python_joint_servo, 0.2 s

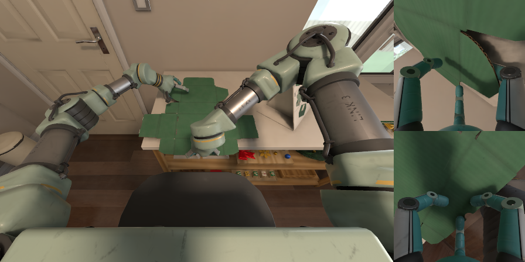R joints 106 9 -119 132 -142 85 101, 392 -18 8, 38 4 -93, -92 -7 -38, 45, tips 0 -30 133, 26 16 133, -26 17 133. L joints 76 28 -76 64 -102 52 139, 733 89 54, 48 -58 -66, -35 57 -75, 74, tips 0 45 147, 39 -22 147, -38 -22 147. Torso joints 282. Base. Head 0 52. Camera 102 1 490, 62 0 -79, 0 -100 0
right.servo_j([1.841, 0.157, -2.080, 2.311, -2.485, 1.481, 1.759])
right.gripper.move(0.045)
right.move_thumb(0.000, -0.030, 0.133)
right.move_index(0.026, 0.016, 0.133)
right.move_middle(-0.026, 0.017, 0.133)
left.servo_j([1.333, 0.481, -1.324, 1.120, -1.781, 0.916, 2.426])
left.gripper.move(0.074)
left.move_thumb(0.000, 0.045, 0.147)
left.move_index(0.039, -0.022, 0.147)
left.move_middle(-0.038, -0.022, 0.147)
torso.move(0.282)
base.move(0.000, 0.000, 0.000)
head.move(-0.001, 0.901)

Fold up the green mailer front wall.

right.servo_j([1.887, 0.172, -2.061, 2.314, -2.470, 1.488, 1.739])
right.move_index(0.027, 0.017, 0.134)
right.move_middle(-0.026, 0.015, 0.133)
left.servo_j([1.334, 0.482, -1.325, 1.124, -1.784, 0.915, 2.432])
left.move_thumb(0.000, 0.045, 0.146)
left.move_index(0.038, -0.023, 0.147)
left.move_middle(-0.039, -0.022, 0.147)
head.move(0.000, 0.900)
